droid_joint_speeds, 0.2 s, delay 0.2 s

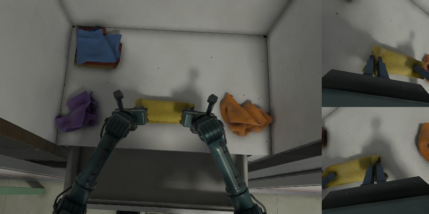R joints 20 9 -27 98 15 -80 34, 526 -88 838, 49 21 -84, 0 -97 -25, 8. L joints 20 11 -27 99 16 -79 34, 526 94 840, 50 -22 -84, 0 -97 25, 11. Torso joints 426. Base. Camera 237 15 1916, 27 0 -96, 5 -100 1

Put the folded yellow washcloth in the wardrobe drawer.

[-0.08, 0.04, -0.03, 0.19, -0.05, -0.10, 0.03, 0.96, -0.09, 0.03, 0.00, 0.20, -0.03, -0.10, 0.04, 0.95, 0.000, 0.000, 0.000, 0.00]
